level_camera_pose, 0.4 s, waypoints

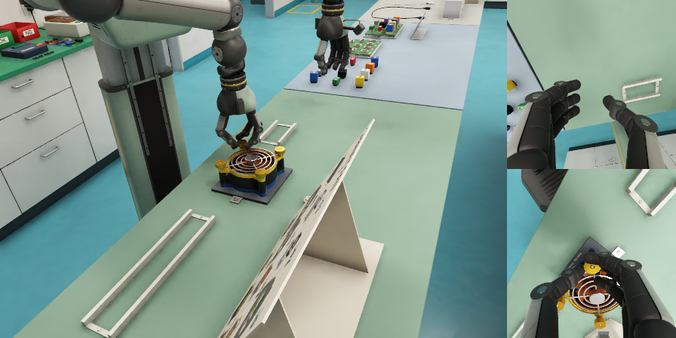R -68 495 894, 2 100 1, 96 -3 27, 25, tips 0 -19 144, 23 -2 138, 0 24 148, -23 9 143. L 191 411 1152, -2 100 -1, -71 -2 -70, 34, tips 0 27 145, 23 -25 147, 0 -25 147, -23 -25 146. Base. Camera 573, -4 54 84, 100 8 0
R483624474502600501596497527025t500500500i500500500m500500500r500500500 L548603538498600499429498430034t500500500i500500500m500500500r500500500 B500500500

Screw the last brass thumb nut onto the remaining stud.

R484624474503600501596497528035t500492500i500536509m500502499r500515503 L548603538498600500429498430034i500501499
